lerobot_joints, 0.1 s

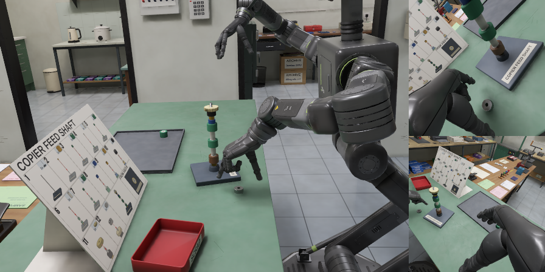R joints 120 71 -79 118 115 -73 39, 374 -193 338, -16 39 -91, 92 39 0, 96, tips 15 -12 123, 21 106 124, 4 106 125, -13 107 122, -28 104 102. L joints 108 74 -121 140 42 -61 74, 374 242 52, 0 0 -100, -99 13 0, 71, tips 15 12 123, 15 -104 124, 6 -43 75, -10 -41 66, -21 -39 60. Torso joints 251. Base. Camera 364 1199 540, 10 -93 -35, -99 -8 -6
{"right_j1.pos": 120.2, "right_j2.pos": 70.9, "right_j3.pos": -78.8, "right_j4.pos": 117.7, "right_j5.pos": 115.0, "right_j6.pos": -72.8, "right_j7.pos": 38.9, "right_grip.pos": 100, "right_thumb_x.pos": 15.0, "right_thumb_y.pos": -12.0, "right_thumb_z.pos": 123.1, "right_index_x.pos": 21.1, "right_index_y.pos": 105.7, "right_index_z.pos": 124.2, "right_middle_x.pos": 4.0, "right_middle_y.pos": 106.3, "right_middle_z.pos": 125.3, "right_ring_x.pos": -12.5, "right_ring_y.pos": 106.7, "right_ring_z.pos": 121.6, "right_little_x.pos": -28.1, "right_little_y.pos": 104.4, "right_little_z.pos": 102.2, "left_j1.pos": 108.0, "left_j2.pos": 73.5, "left_j3.pos": -120.5, "left_j4.pos": 140.4, "left_j5.pos": 42.5, "left_j6.pos": -60.9, "left_j7.pos": 73.6, "left_grip.pos": 74, "left_thumb_x.pos": 14.9, "left_thumb_y.pos": 12.3, "left_thumb_z.pos": 123.0, "left_index_x.pos": 15.5, "left_index_y.pos": -103.7, "left_index_z.pos": 124.4, "left_middle_x.pos": 6.1, "left_middle_y.pos": -43.4, "left_middle_z.pos": 74.7, "left_ring_x.pos": -10.1, "left_ring_y.pos": -40.5, "left_ring_z.pos": 65.9, "left_little_x.pos": -21.1, "left_little_y.pos": -39.4, "left_little_z.pos": 59.6, "t1.pos": 251.2, "forward.pos": 0.0, "left.pos": 0.0, "turn_left.pos": 0.0}

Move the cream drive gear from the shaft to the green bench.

{"right_j1.pos": 120.2, "right_j2.pos": 71.0, "right_j3.pos": -78.8, "right_j4.pos": 117.7, "right_j5.pos": 115.0, "right_j6.pos": -72.8, "right_j7.pos": 38.9, "right_grip.pos": 100, "right_thumb_x.pos": 14.9, "right_thumb_y.pos": -12.0, "right_thumb_z.pos": 123.1, "right_index_x.pos": 21.1, "right_index_y.pos": 105.6, "right_index_z.pos": 124.3, "right_middle_x.pos": 3.9, "right_middle_y.pos": 106.3, "right_middle_z.pos": 125.3, "right_ring_x.pos": -12.6, "right_ring_y.pos": 106.7, "right_ring_z.pos": 121.6, "right_little_x.pos": -28.2, "right_little_y.pos": 104.3, "right_little_z.pos": 102.2, "left_j1.pos": 109.0, "left_j2.pos": 73.3, "left_j3.pos": -119.8, "left_j4.pos": 140.5, "left_j5.pos": 44.3, "left_j6.pos": -61.6, "left_j7.pos": 73.1, "left_grip.pos": 65, "left_thumb_x.pos": 14.8, "left_thumb_y.pos": 3.3, "left_thumb_z.pos": 123.9, "left_index_x.pos": 14.5, "left_index_y.pos": -98.7, "left_index_z.pos": 125.4, "left_middle_x.pos": 6.0, "left_middle_y.pos": -43.4, "left_middle_z.pos": 74.6, "left_ring_x.pos": -10.2, "left_ring_y.pos": -40.8, "left_ring_z.pos": 65.1, "left_little_x.pos": -21.5, "left_little_y.pos": -39.3, "left_little_z.pos": 59.7, "t1.pos": 251.2, "forward.pos": 0.0, "left.pos": 0.1, "turn_left.pos": 0.0}
